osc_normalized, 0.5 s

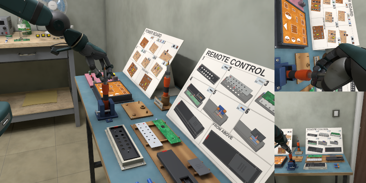R 509 180 160, 38 -27 -89, 58 82 0, 12, tips 13 32 124, 24 59 125, 6 58 125. Base. Camera 614 -568 431, 2 92 -40, 100 -1 2

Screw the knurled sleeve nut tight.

[0.002, -0.006, 0.002, 0.228, 0.241, -0.367, 1.00, 0.008, 0.033, -0.017, -0.003, -0.027, -0.013, -0.001, -0.024, -0.013, 0.001, 0.000, -0.001]
